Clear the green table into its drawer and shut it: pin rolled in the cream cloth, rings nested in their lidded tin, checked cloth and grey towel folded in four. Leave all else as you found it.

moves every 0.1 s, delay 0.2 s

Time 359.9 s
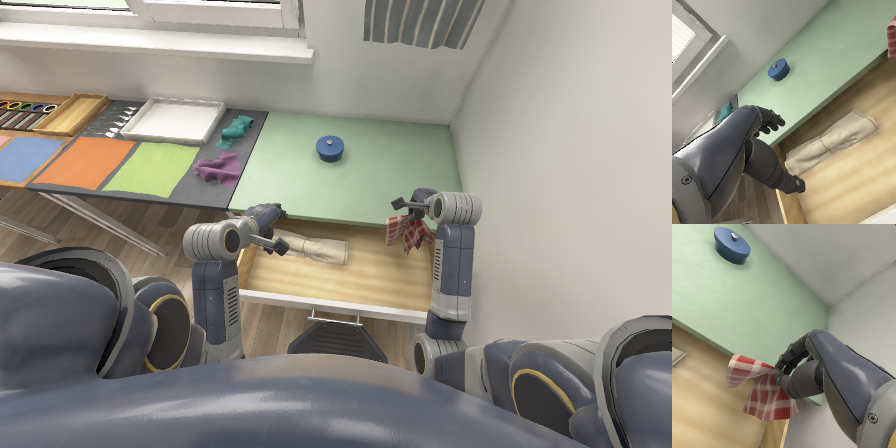C560 R558642339500600500513500599000t516540623i521556625m504555624r488551622l472565609e553631246 L460636322502600507477507403089t515505624i521401625m504401625r488400621l473403606e453627228 E507560

Rl501499500
hold
Rl500499500
hold
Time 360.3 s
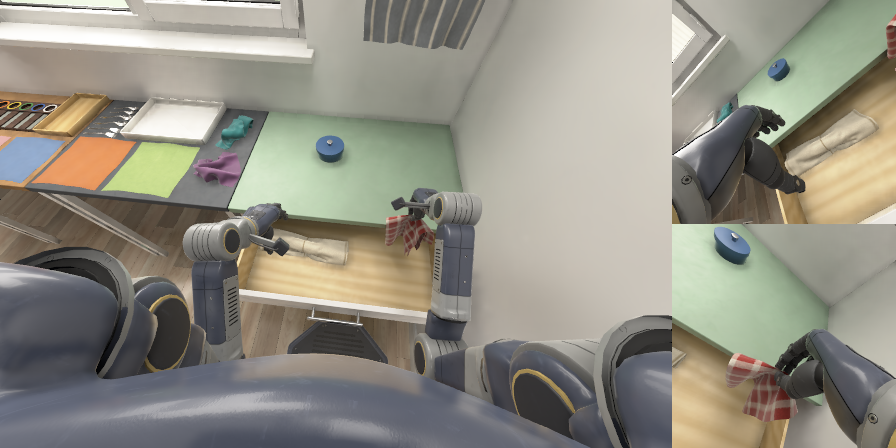C560 R558642339500600500513500599000t516540623i521556625m504555624r488551622l473564609e553631246 L460636322502600507477507403089t515505624i521401625m504401625r488400621l473403606e453627228 E507560

hold
Rl500499500
Rm500496499
Rl500499500
R501501505499500500500l500499500
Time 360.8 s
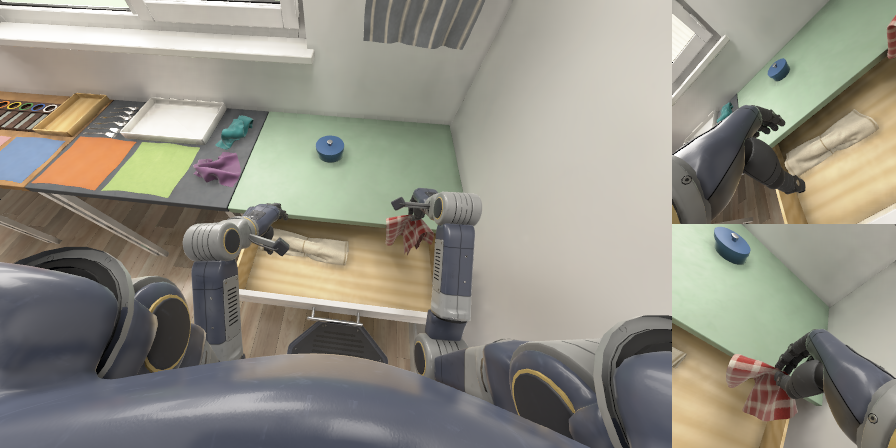C560 R558642339500600500513500599000t516540623i521556625m504555624r488551622l472563609e553631246 L460636322502600507477507403089t515505624i521401625m504401625r488400621l473403606e453627228 E507560

R502503512m500496498l500499500
R502504516499500500500i499490496r500499500l500499500
R502505517499500500500l500499500
R502505517498500500500
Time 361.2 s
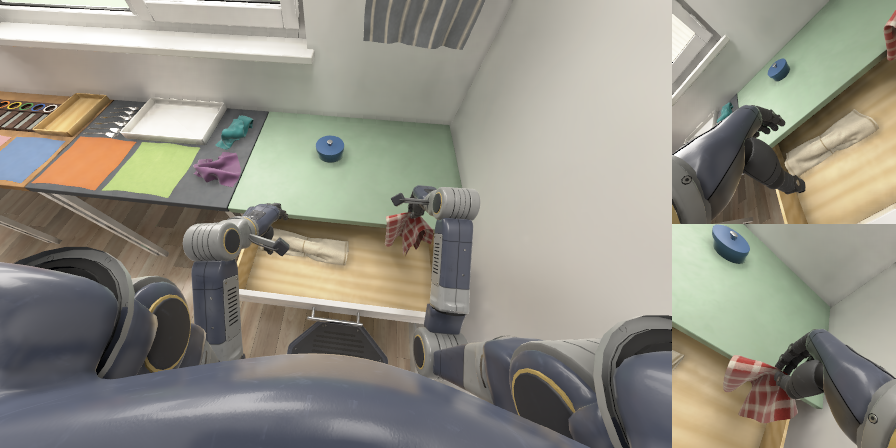C560 R559643342500600499513501599000t516540623i521556625m504555625r488551622l472562609e553630249 L460636322502600507477507403089t515505624i521401625m504401625r488400621l473403606e453627228 E507560

R501504516l501499500
R501504516499500500500l501499500
R502505515499500500500
R502506515498500500500l500499500
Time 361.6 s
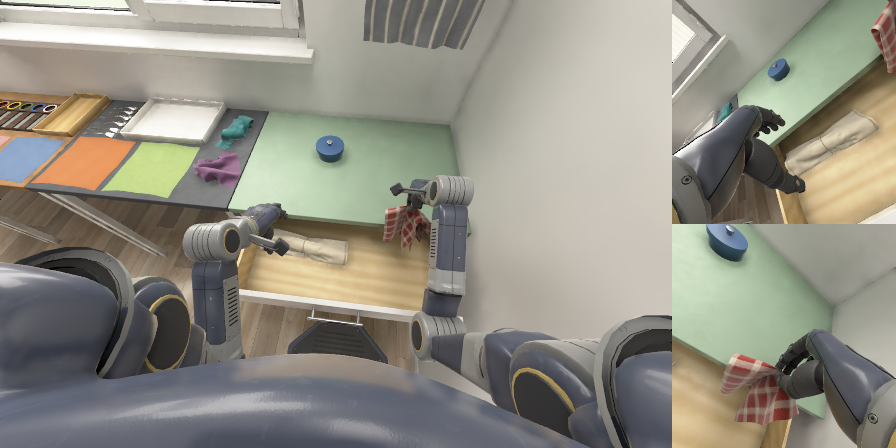C560 R560646351500600496513504599000t516540623i521556625m504555625r488550622l473561609e553629258 L460636321502600507477507403089t515505624i521401625m504401625r488400621l473403606e453627228 E507560

R502507514498500500500
R502508513498500501500t501514495
R501509512497500501500l500499500
R501509512497500500500
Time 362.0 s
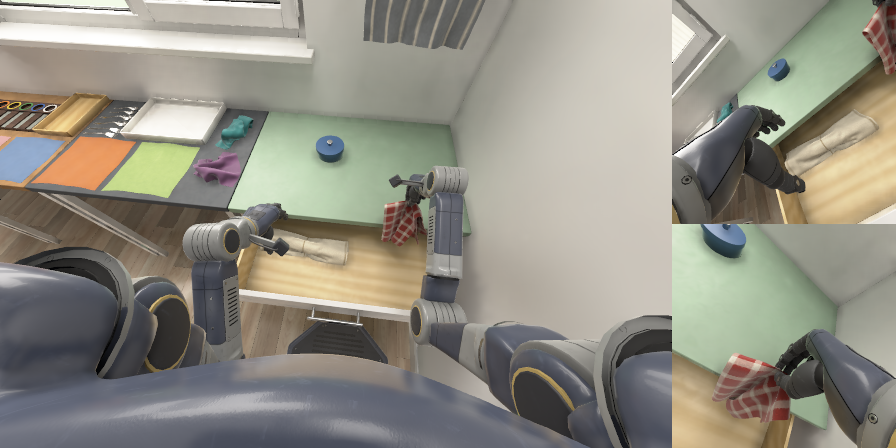C560 R561649357499600492513508599000t516540623i521556625m504555624r488550622l472560609e553627264 L460636321502600507477507403089t515505624i521401625m504401625r488400621l473403606e453627228 E507560

R501509512497500500500
R502509511497500500500l500499500
R502509511497500500500
R501509511497500501500l500499500
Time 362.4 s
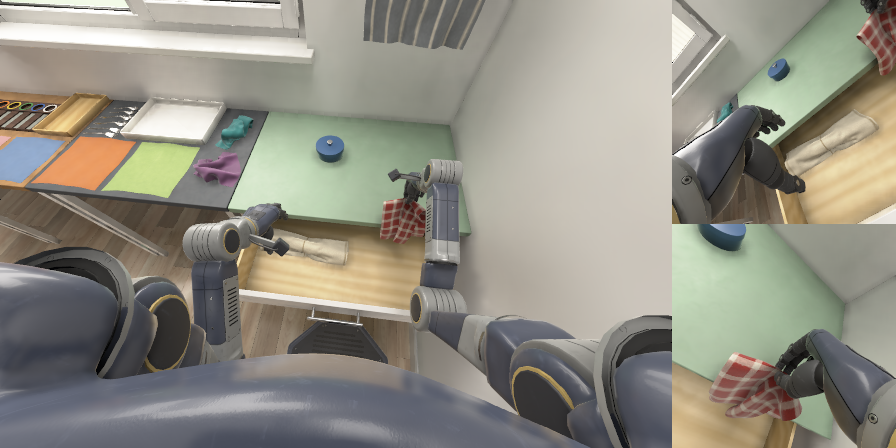C560 R561654362499599487513513598000t516540623i521556625m504555625r488550622l472559609e553624270 L460636321502600507477507403089t515505624i521401625m504401625r488400621l473403606e453627228 E507560

R501510511497500501500l500499500
R501510510497500500500
R501509509497500500500l500499500
R501509509498500500500
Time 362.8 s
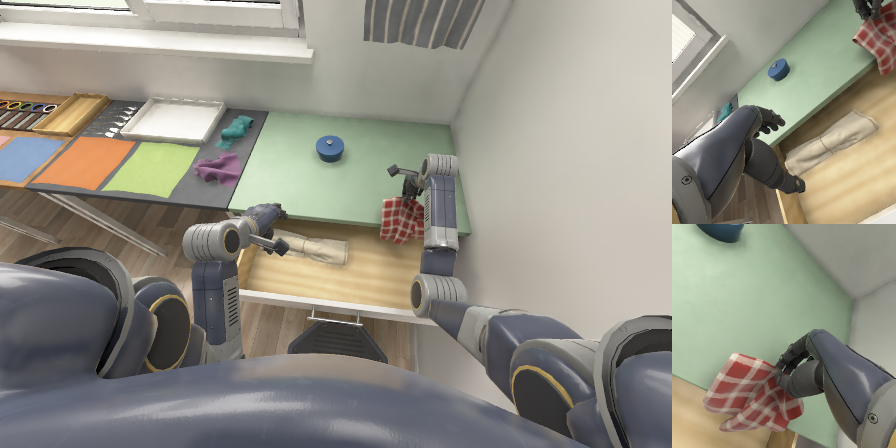C560 R562658367498598482512519598000t516540623i521556625m504555625r488550622l472558609e554621276 L460636321502600507477507403089t515505624i521401625m504401625r488400621l473403606e453627228 E507560

R501510508498500500500l500499500
R501510508497500500500
R502510508497500501500l501499500
R502509508497500501500
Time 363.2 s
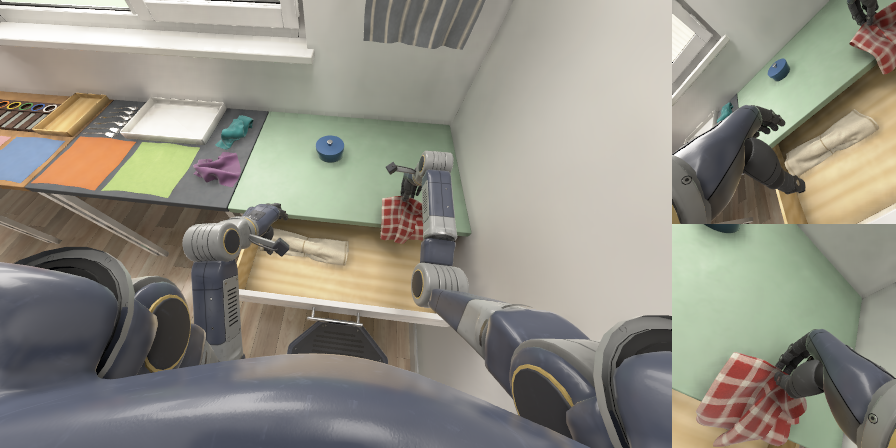C560 R562662371498597478512522597000t516540623i521556625m504555625r488550622l472557609e554619280 L460636321502600507477507403089t515505624i521401625m504401625r488400621l473403606e453627228 E507560

R501509508497501500500l500499500
R500506505498500500500
R500502501
Rl500499500
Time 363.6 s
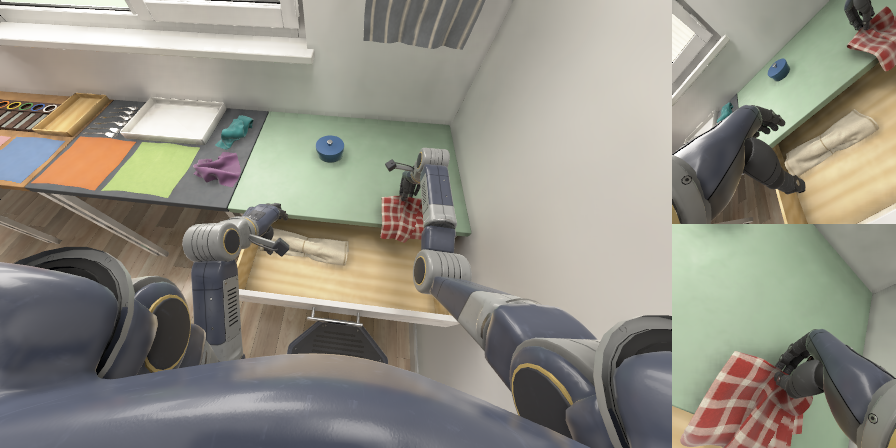C560 R563667374497596473512527595000t516540623i521556625m504555625r488550622l473556609e555615285 L460636321502600507477507403089t515505624i521401625m504401625r488400621l473403606e453627227 E507560

hold
hold
Rl500499500
hold
hold
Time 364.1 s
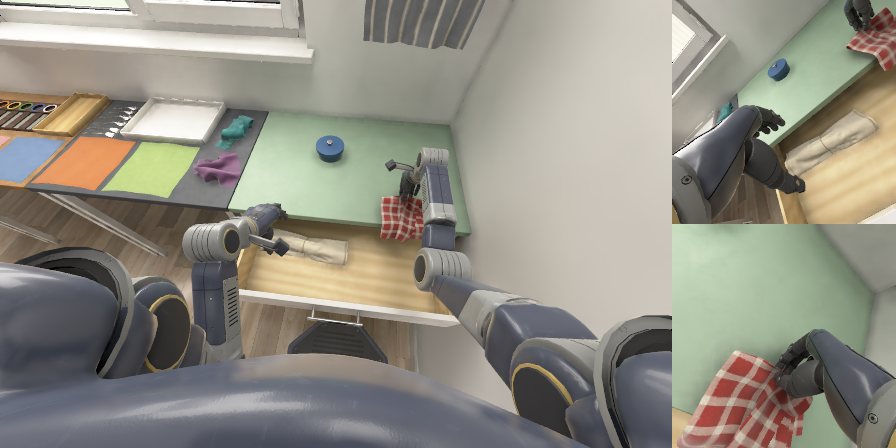C560 R563667374497596473512528595000t516540623i521556625m504555625r488550622l472555609e555614286 L460636321502600507477507403089t515505624i521401625m504401625r488400621l473403606e453627228 E507560

Rl501499500
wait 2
Rl500499500
R500500500
R500503501499501500500
R500505503l500499500
R501506504499500500500
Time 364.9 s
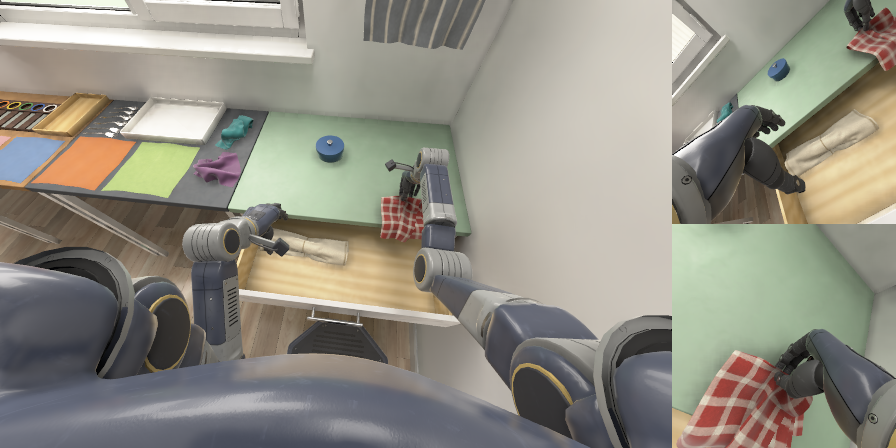C560 R563667375497596472512528595000t516540623i521556625m504555625r488550622l473553609e555614287 L460636321502600507477507403089t515505624i521401625m504401625r488400621l473403606e453627228 E507560

R501505504499500500500
R501506503499500500500l500499500
R500505502499500500500
R500502501
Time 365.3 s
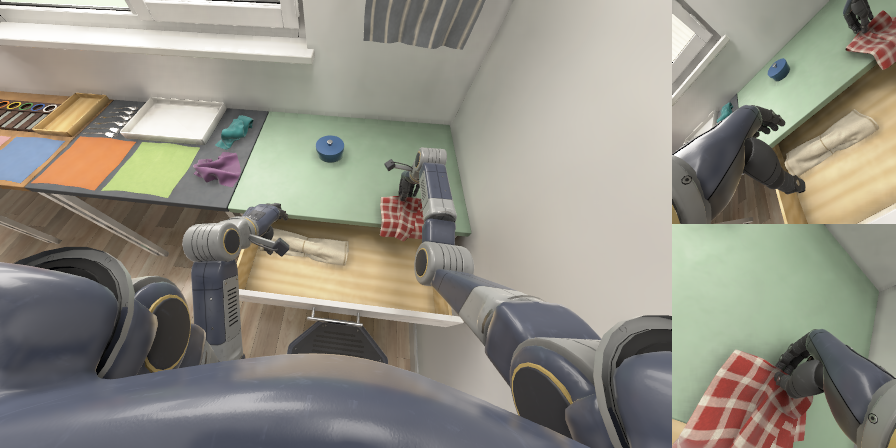C560 R563670376496596471512530595000t516540623i521556625m504555625r488550622l473552609e556612289 L460636321502600507477507403089t515505624i521401625m504401625r488400621l473403606e453627227 E507560

hold
hold
hold
hold
R500500501t501513495i500490497l500501500
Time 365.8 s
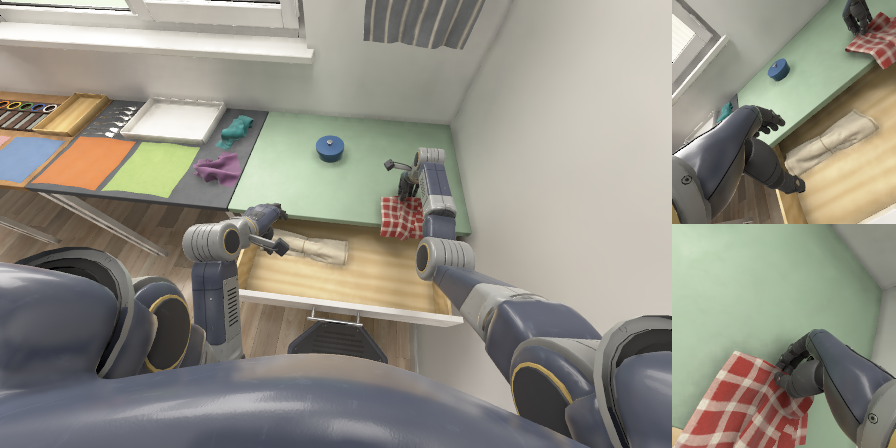C560 R563671377496595470512531594000t516540623i521556625m504555625r488550622l472551609e556610291 L460636321502600507477507403089t515505624i521401625m504401625r488400621l473403606e453627228 E507560

R500501503t500505498i500496498m500500499r500505500l500505500
R501501503t499497501i500501500m500504501r500508500l500507500
R501501503t499493501i499505500m500506501r500510500l500508500
R500500503500500501500t499490502i500507500m500507501r500509500l499509500
R500500503t499491501i500505500m500504500r500505500l500507500
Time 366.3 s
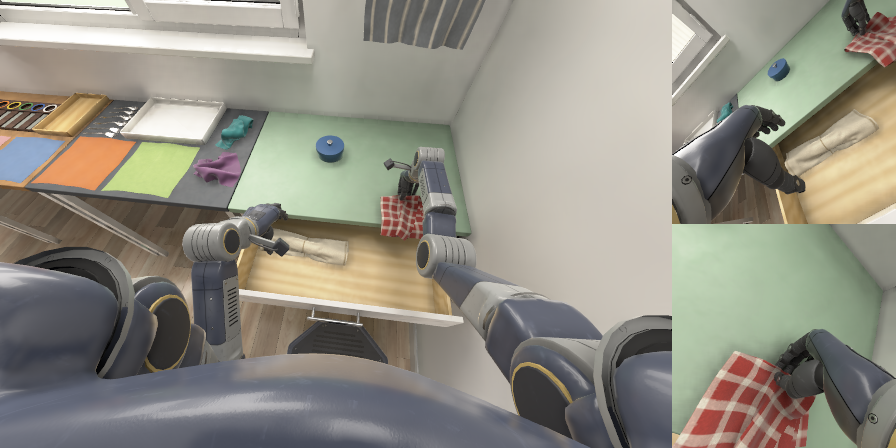C560 R564672379496595470512531594003t516539623i521557625m504557625r488556622l472556609e556608292 L460636321502600507477507403089t515505624i521401625m504401625r488400621l473403606e453627228 E507560

R501500503t500493500i500507500m500505500r500506500l500508500
R501499503501500499500t500497500i500505501m500503500r500503500l501504500
R500499503502500499500t500496500i500510501m500507500r500506500l500506500
R500499503m500505500r500504500
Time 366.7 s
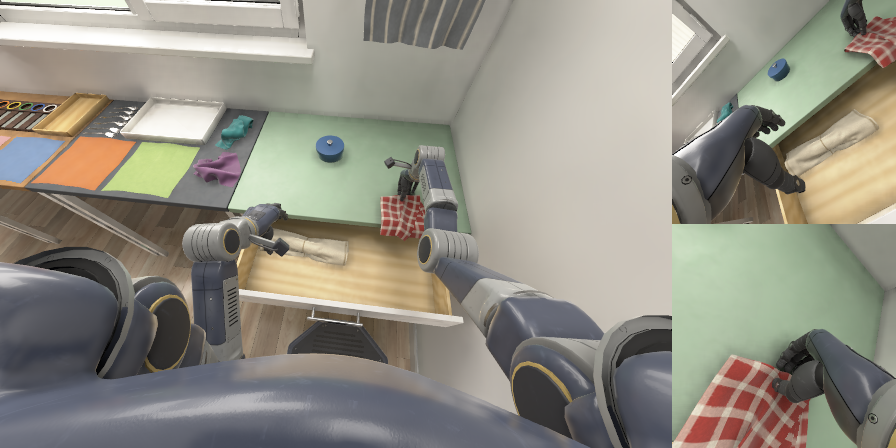C560 R564672381495595470512531594019t515529624i521562625m504563625r488564622l472566609e557606294 L460636321502600507477507403089t515505624i521401625m504401625r488400621l473403606e453627228 E507560

R500499502502500500500t500495500i500512500m500506500r500506500l500506500
R500498502502500500500t500497500m500502500r500503500l500503500
R500490498504500500500t500495500i500511500m500504500r500504500l500504500
R499480495507500499500i500509500r500503500l500503500
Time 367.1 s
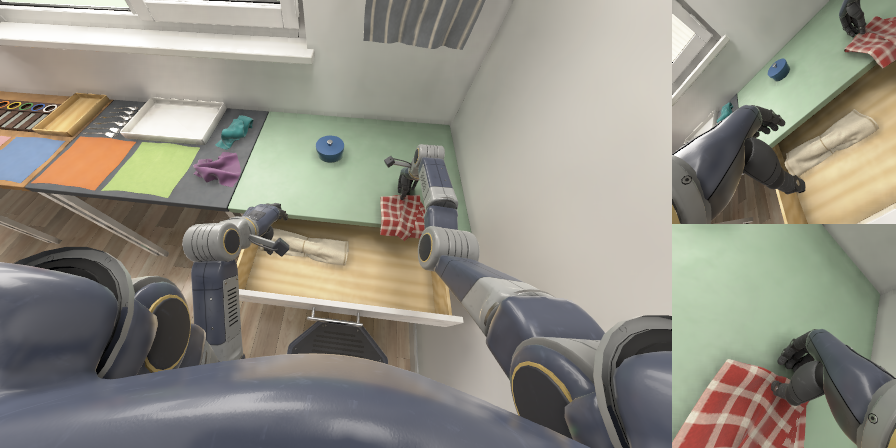C560 R564671382496596472512528595030t515525625i521570625m504570625r488570622l472572609e557607294 L460636321502600507477507403089t515505624i521401625m504401625r488400621l473403606e453627228 E507560

R499475492508500499500t501496500i500501500m500504500r500504500l500504500
R499473492508500499500t501496500m500504500r500504500l500504500
R499474492508500499500
R499477492508500499500
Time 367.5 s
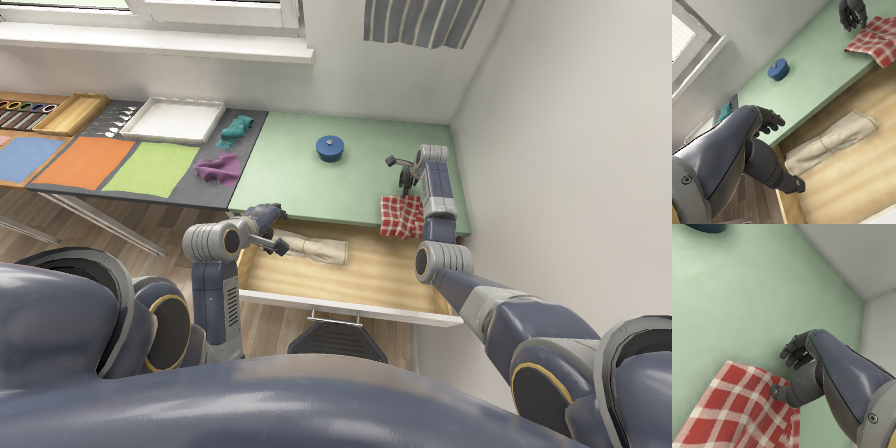C560 R564663381497598482513518598041t515520625i521578625m504574625r488574622l472576609e555614286 L460636321502600507477507403089t515505624i521401625m504401625r488400621l473403606e453627227 E507560

R499486495
R500495498
R500499500500500500500t500499500
hold
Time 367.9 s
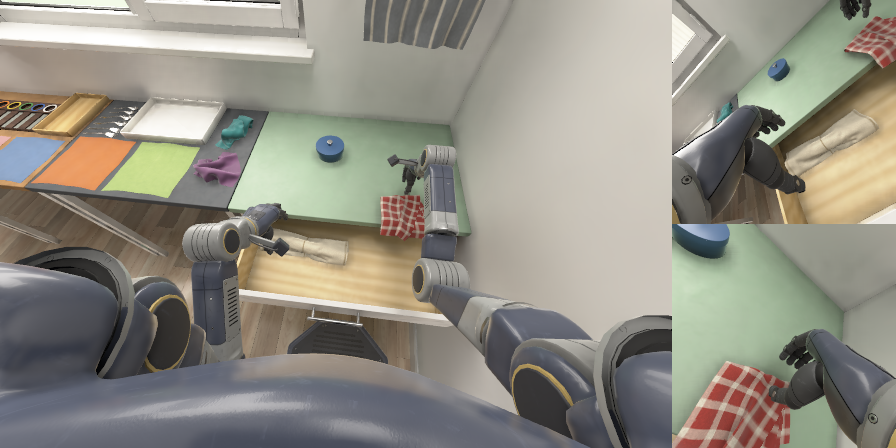C560 R563655379499600491513509599044t515518625i521577625m504576625r488576622l472578609e554617282 L460636321502600507477507403089t515505624i521401625m504401625r488400621l473403606e453627228 E507560

R499500497501500500500t500497500i500502500m500502500r500502500l500503500
R495501489506500499500
R491503481512500498500t500496500i500503500m500504500r500504500l500504500
R489504476515500498500
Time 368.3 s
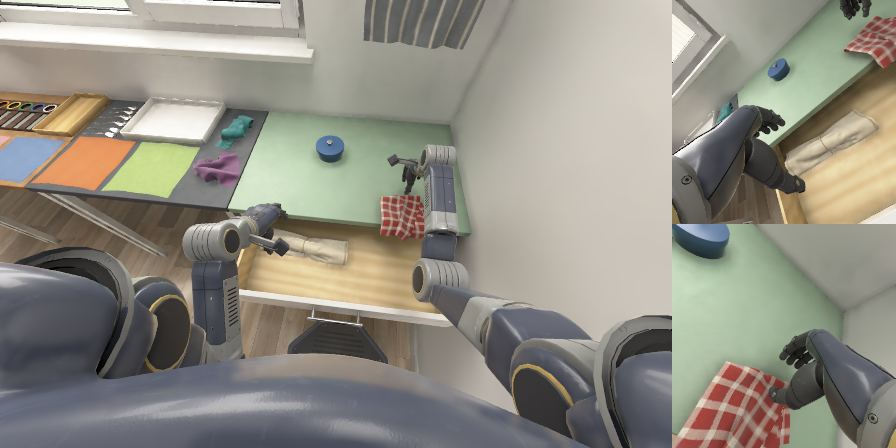C560 R563655379499600492513508599045t515517625i521577625m504577625r488577622l472579609e554618281 L460636321502600507477507403089t515505624i521401625m504401625r488400621l473403606e453627227 E507560

R488504475515500498500t500497500i500503500m500503500r500504500l500503500
R488505476515500498500t500497500i500503500m500502500
R489506477515500499500t500497500i500504500m500503500r500503500l501503500
R490506479514500499500t500497500m500503500r500503500
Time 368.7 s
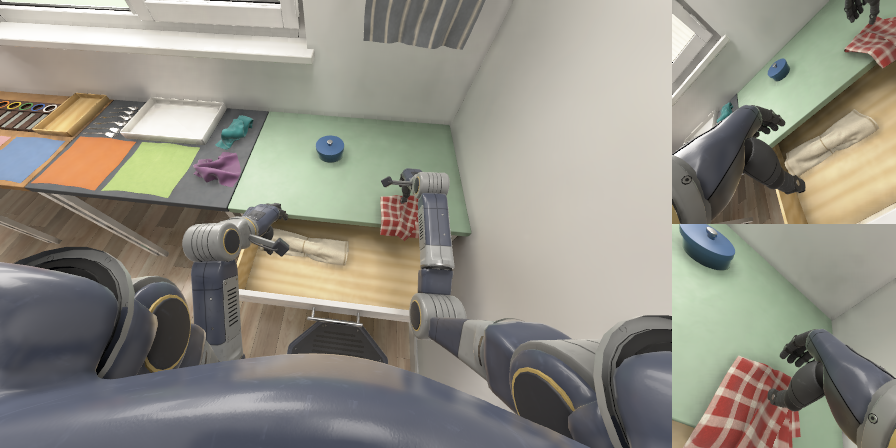C560 R559657370502599515513485598053t515513625i521581625m504581625r488582622l472584609e552629258 L460636321502600507477507403089t515505624i521401625m504401625r488400621l473403606e453627228 E507560

R491507482512499498500
R494509488507499499500
R496510493
R498512496
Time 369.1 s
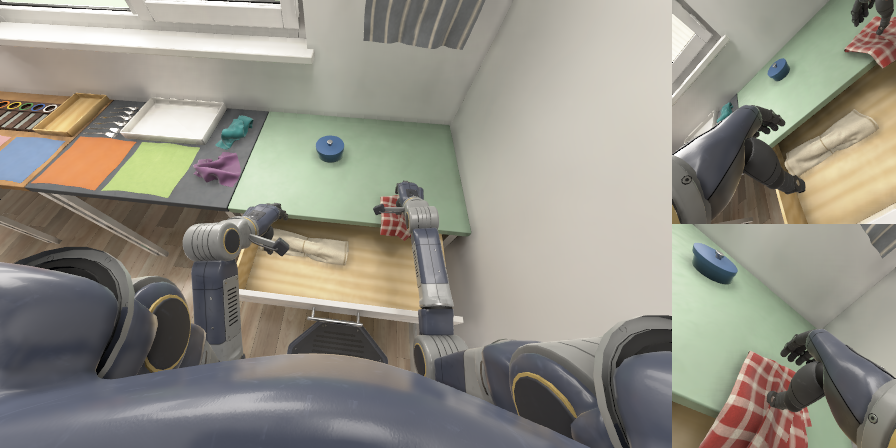C560 R555660363504595532512468594059t515510625i521584625m504584625r487585622l473586609e553631244 L460636322502600507477507403089t515505624i521401625m504401625r488400621l473403606e453627228 E507560

R500513498
R500513498
R500511498
R500507498
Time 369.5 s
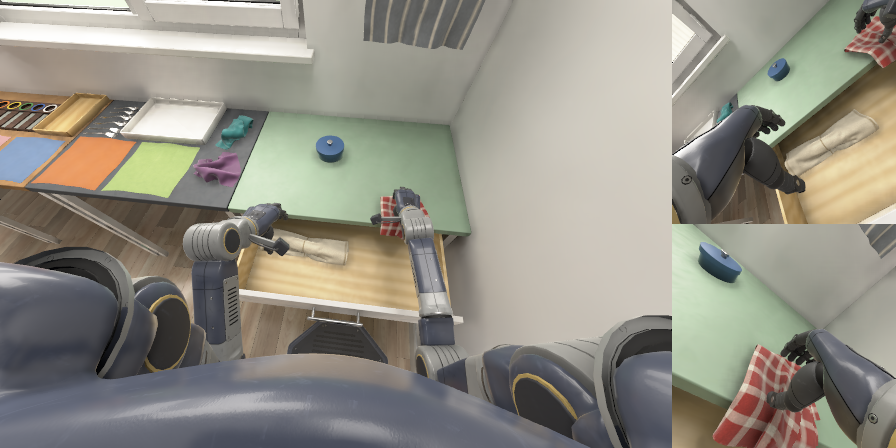C560 R554665361504594534512466593060t515510625i521584625m504584625r487585622l473586609e553631241 L460636322502600507477507403089t515505624i521401625m504401625r488400621l473403606e453627228 E507560

hold
hold
hold
hold
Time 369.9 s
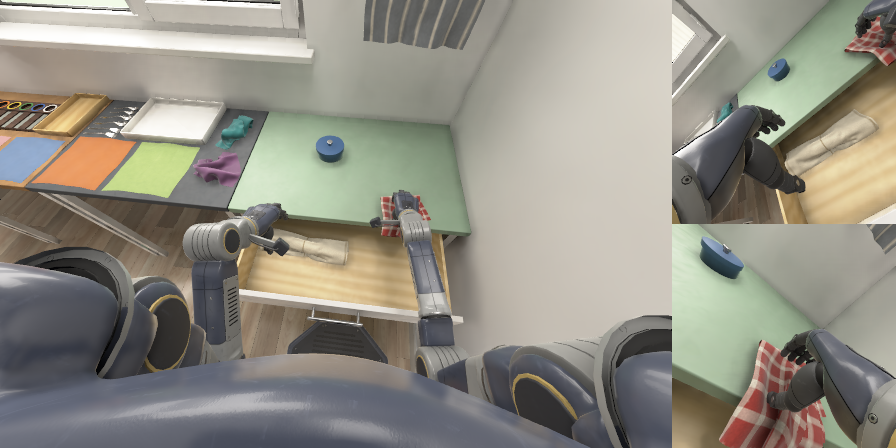C560 R554668361504594534512466593060t515510625i521584625m504584625r487585622l473586609e553631241 L460636322502600507477507403089t515505624i521401625m504401625r488400621l473403606e453627228 E507560

R504499499
R509500498
R511500498
R511499498
R511499498
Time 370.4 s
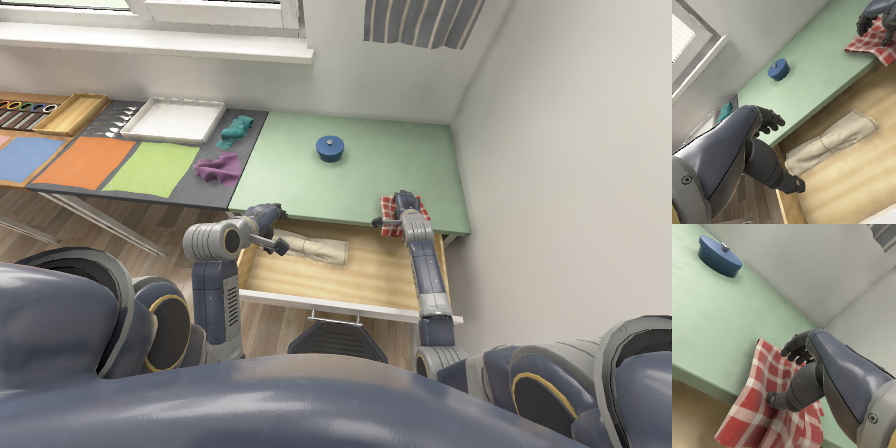C560 R556668361504594534512466593060t515510625i521584625m504584625r487585622l473586609e553631241 L460636322502600507477507403089t515505624i521401625m504401625r488400621l473403606e453627228 E507560

R511500498
R511500498
R511499498
R510499498
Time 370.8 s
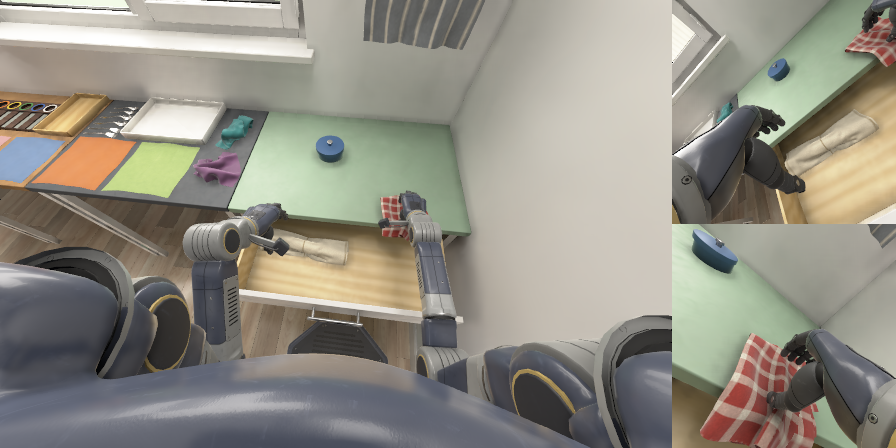C560 R561668360504594534512466593060t515510625i521584625m504584625r487585622l473586609e553631240 L460636322502600507477507403089t515505624i521401625m504401625r488400621l473403606e453627228 E507560

R511500498
R511500498
R510499498
R510499499
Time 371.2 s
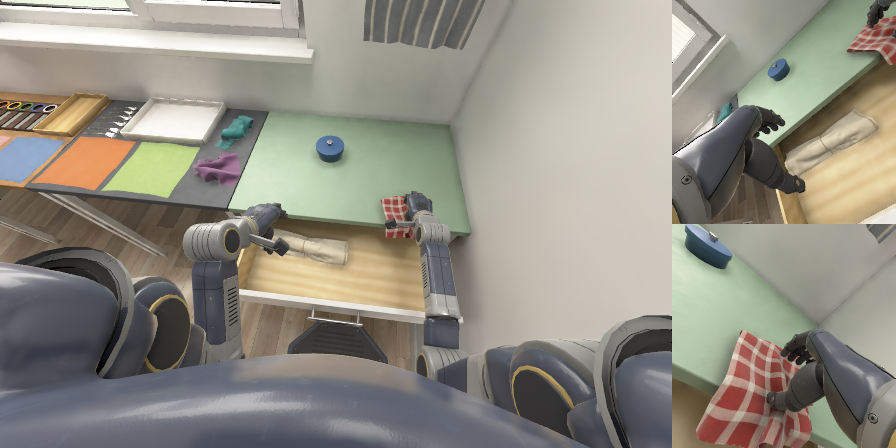C560 R565668359504594534512466593060t515510625i521584625m504584625r487585622l473586609e553631240 L460636322502600507477507403089t515505624i521401625m504401625r488400621l473403606e453627228 E507560

R511499499
R511500499
R511500499
R510500499
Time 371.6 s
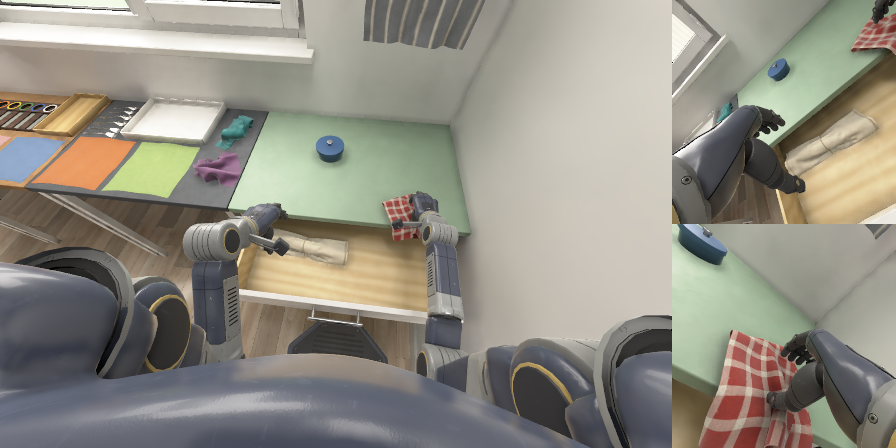C560 R570668359504594534512466593060t515510625i521584625m504584625r487585622l473586609e553631241 L460636322502600507477507403089t515505624i521401625m504401625r488400621l473403606e453627228 E507560

R511499499
R511499499
R510499499
R510498499
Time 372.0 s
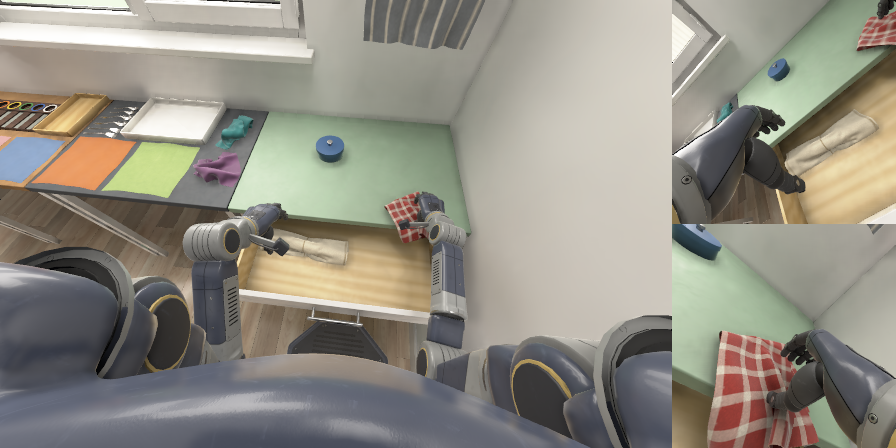C560 R575668359504594534512466593060t515509625i521584625m504584625r487585622l473586609e553631242 L460636322502600507477507403089t515505624i521401625m504401625r488400621l473403606e453627228 E507560

R509496499
R507491499
R504486498
R502483498
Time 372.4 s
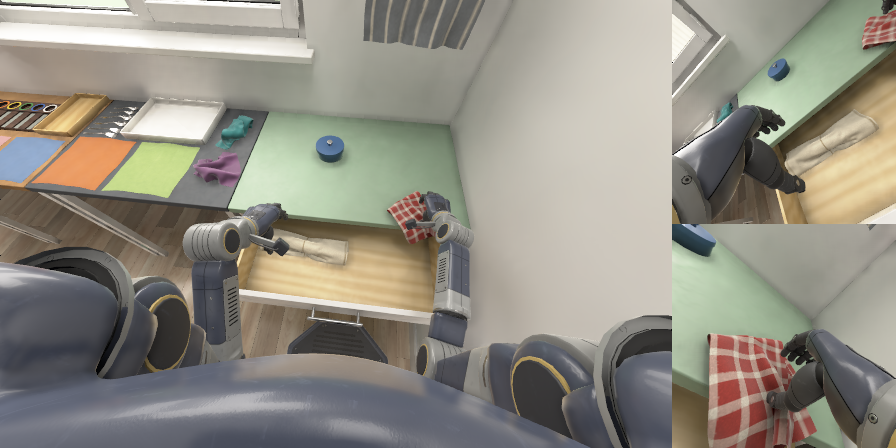C560 R579667359504594534512466593060t515509625i521584625m504584625r487585622l473586609e553631243 L460636322502600507477507403089t515505624i521401625m504401625r488400621l473403606e453627228 E507560

R501484498
R500489498
R500496499
hold
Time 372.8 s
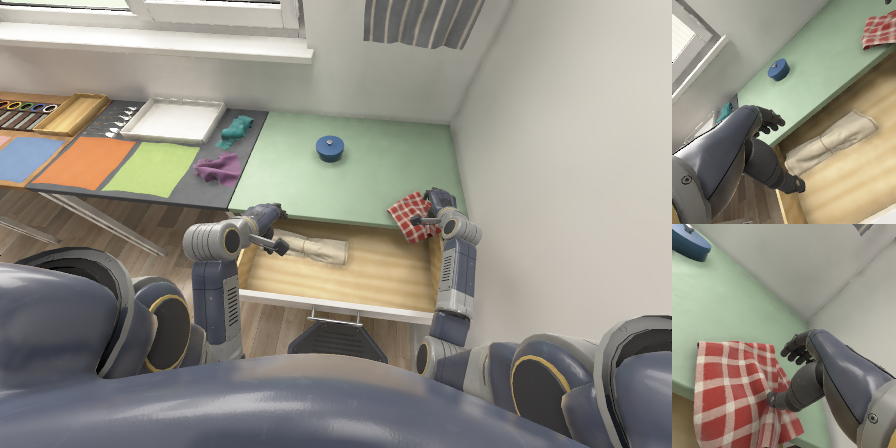C560 R580661359504594534512466593060t515509625i521584625m504584625r487585622l473586609e553631243 L460636322502600507477507403089t515505624i521401625m504401625r488400621l473403606e453627228 E507560

hold
R497500499497495499500t500501500i500499500r500499500l500499500
R494500498494490499500t500503500i500498500m500497500r500497500l500498500
R492499498493487499500t500505500i500497501m500499500
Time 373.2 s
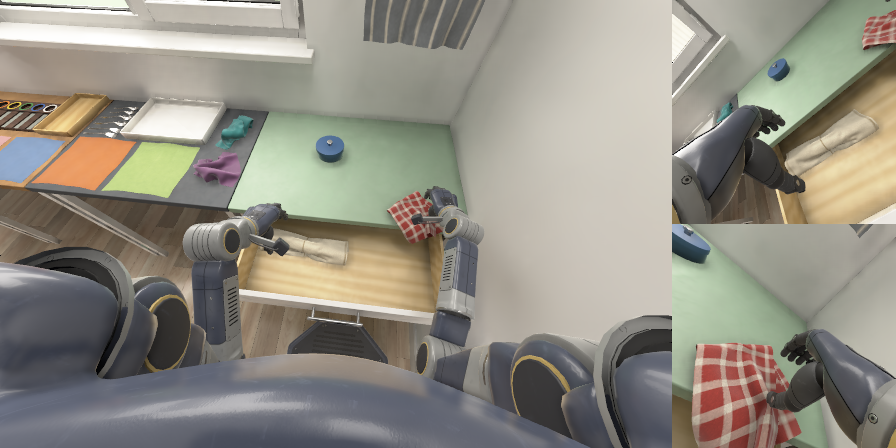C560 R580660359504594534512466593060t515509625i521584625m504584625r487585622l473586609e553631244 L460636322502600507477507403089t515505624i521401625m504401625r488400621l473403606e453627228 E507560

R492499498492487499500t500503500i500497500m500497500r500497500l500498500
R492500498492488499500t500503500i500497500m500499500r500498500l500498500
R493500498492488499500t500509499i500495499m500497499r500497500l500497500
R493499499492487499500t500501500i500499500m500499500
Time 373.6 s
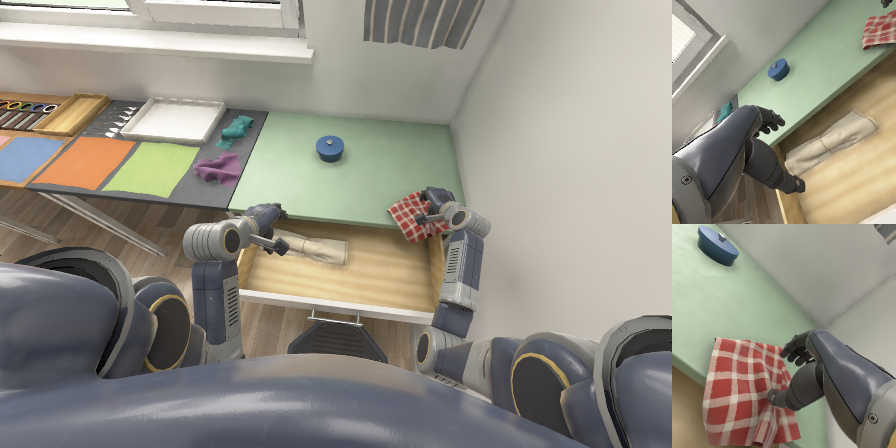C560 R577661358500597523492477597053t515513625i521580625m504582625r488582622l473584610e555630250 L460636322502600507477507403089t515505624i521401625m504401625r488400621l473403606e453627228 E507560

R493500499492487499500t500506499i500496500m500497500r500497500l500498500
R493502499492488499500t500498500i500500501
R494504498493489499500t500503500i500498500m500499500r500499500
R496506499495491500500t500497500i500501500m500499500
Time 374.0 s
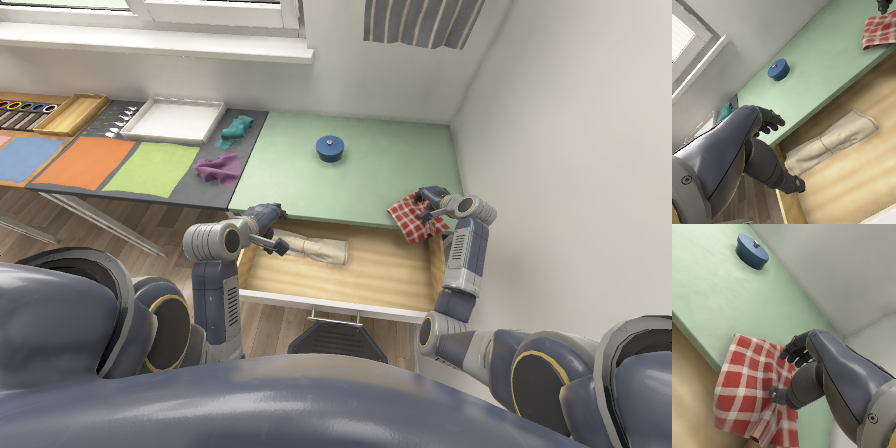C560 R574661357499599512476488596046t515518624i521578625m504580625r488579622l473581610e557629256 L460636321502600507477507403089t515505624i521401625m504401625r488400621l473403606e453627228 E507560

R498509499497494500500m500499500
R499511499498495499500
R499513499498495499500
R500513500498495499500
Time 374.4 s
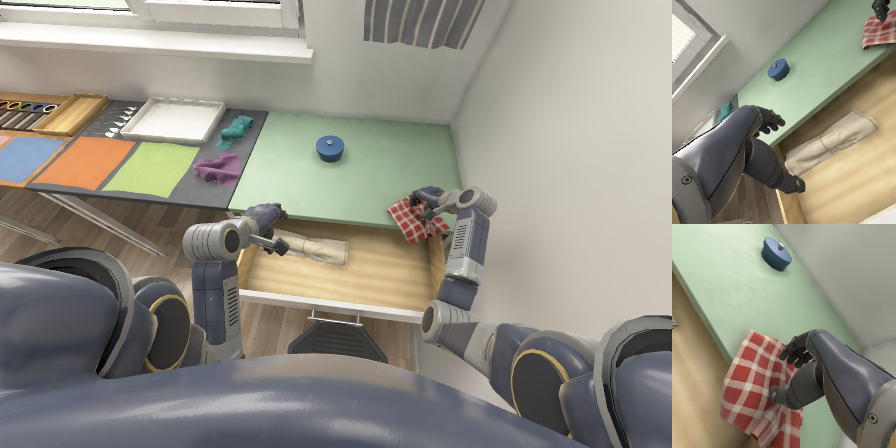C560 R572665356499600503462496592046t515517624i521577625m504578625r488578622l473580610e559627261 L460636321502600507477507403089t515505624i521401625m504401625r488400621l473403606e453627228 E507560

R500512500498496499500
R500507500
R500502499500499500500
hold
